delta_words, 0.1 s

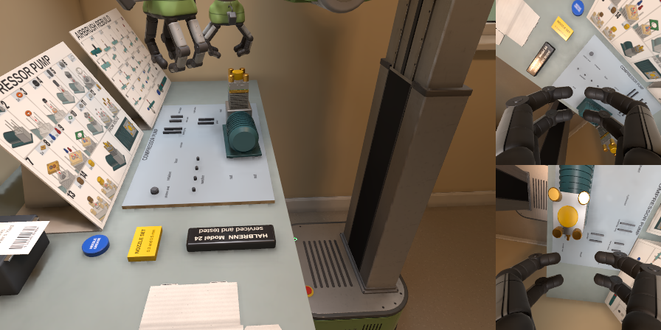R -60 250 954, -3 99 11, -97 0 -25, 45, tips 18 -31 131, 18 30 131, -18 30 131, -18 -30 131. L -131 183 601, 0 100 0, -69 0 73, 15, tips 19 15 131, 18 -16 131, -18 -15 130, -18 15 130. Base. Camera 1278, 0 55 84, 100 0 0

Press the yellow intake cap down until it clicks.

R left 29 down 2 away 45 tipnear 2 tipright 1t500500500i500500500m500501500r500500500 L left 1t500500500i500500500m500501500r500500500 B500500500
